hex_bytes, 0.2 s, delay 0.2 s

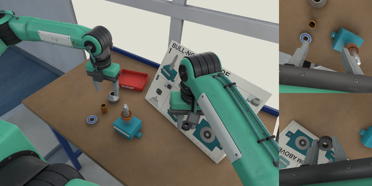R 131 466 335, 1 100 0, -100 1 6, 29. L -137 488 518, -1 100 0, 93 0 -37, 71. Base. Camera 1480, -2 70 71, 100 2 0

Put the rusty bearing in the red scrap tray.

8027FC802800800800D3F7779A28438008008005BE800800800
